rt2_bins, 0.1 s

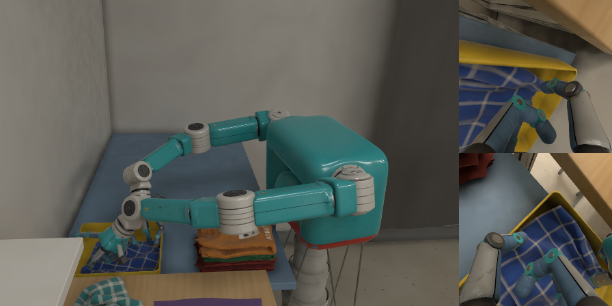R 569 45 62, -8 62 -78, 99 -3 -12, 33, tips 0 -23 123, -17 0 79, 0 23 123, -98 0 106. L 715 95 49, 58 -9 -81, 46 85 24, 21, tips 0 19 122, -17 0 79, 0 -16 123, -98 0 106. Base. Camera 607 1088 786, -24 -89 -38, -97 24 4

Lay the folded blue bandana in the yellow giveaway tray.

0 128 128 128 128 128 128 189 128 128 128 128 128 128 128 128 128 128 128 128 128 128 128 128 128 128 183 128 126 127 128 128 128 128 128 128 128 128 128 128 128 128
